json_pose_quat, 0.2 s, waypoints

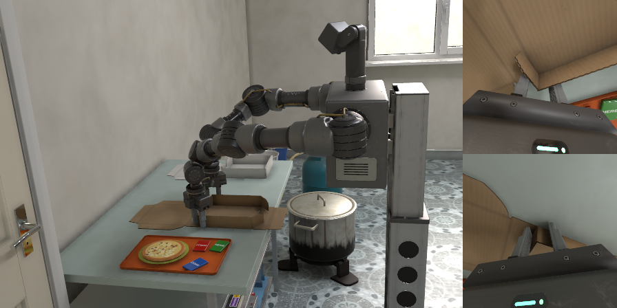R 621 -220 19, 0 5 -100, -79 -61 -3, 35. L 620 -17 19, 0 -5 -100, -81 59 -3, 35. Base. Camera 40 1595 804, 25 -92 -29, -97 -24 -7
{"right": {"position": [0.621, -0.220, 0.019], "rotation": [0.021, -0.896, 0.443, 0.011], "gripper": 0.035}, "left": {"position": [0.620, -0.017, 0.019], "rotation": [0.011, 0.452, -0.892, 0.023], "gripper": 0.035}, "base": [0.000, 0.000, 0.000]}

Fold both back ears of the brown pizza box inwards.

{"right": {"position": [0.616, -0.207, 0.018], "rotation": [0.030, -0.981, 0.192, 0.006], "gripper": 0.034}, "left": {"position": [0.615, -0.032, 0.018], "rotation": [0.004, 0.204, -0.978, 0.031], "gripper": 0.034}, "base": [0.000, 0.000, 0.001]}
